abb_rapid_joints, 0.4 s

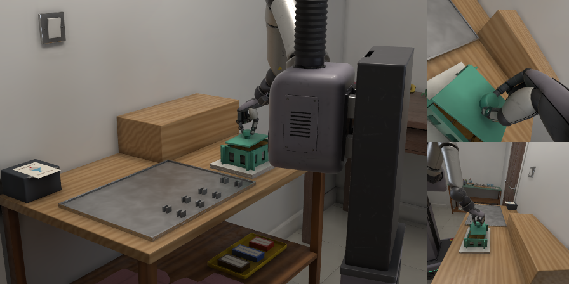R joints 152 28 -55 116 96 -33 -132, 340 -469 914, -1 0 -100, 98 -22 -1, 11, tips 13 22 104, 12 55 105, 6 37 53, -8 36 47. Torso joints 767. Base. Camera -209 1184 1421, 36 -89 -30, -93 -37 -1
MoveAbsJ [152.0,27.9,-54.5,116.4,95.8,-32.9,-132.5], vmax, fine, tool0;
g_MoveTo 11.3;
Set_thumb [12.7,22.4,104.4];
Set_index [12.4,55.4,105.2];
Set_middle [5.6,37.2,53.0];
Set_ring [-8.3,35.9,47.1];
Set_torso [766.8];
Set_base [0.0,0.0,0.0];

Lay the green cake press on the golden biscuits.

MoveAbsJ [151.3,28.7,-54.9,116.2,99.8,-31.8,-133.1], vmax, fine, tool0;
g_MoveTo 0.0;
Set_thumb [14.7,43.1,97.6];
Set_index [16.3,35.0,97.7];
Set_middle [5.6,36.8,53.2];
Set_ring [-8.3,35.5,47.0];
